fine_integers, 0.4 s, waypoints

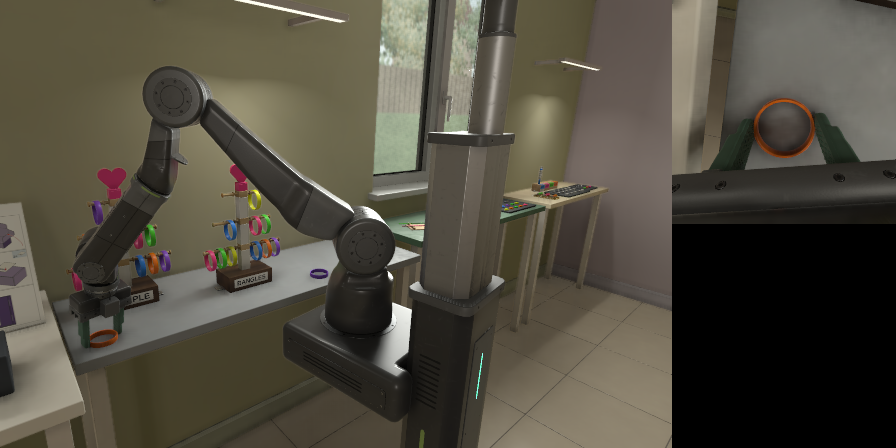R 516 363 16, 21 3 -98, 14 -99 0, 61. Base. Camera -419 636 522, 63 -73 -27, -75 -66 3
51629,36331,1577,-31025,-2134,-3291,6117,0,0,0

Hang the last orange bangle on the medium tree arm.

51608,36263,2422,-31028,-2138,-3290,5607,-2,-13,1
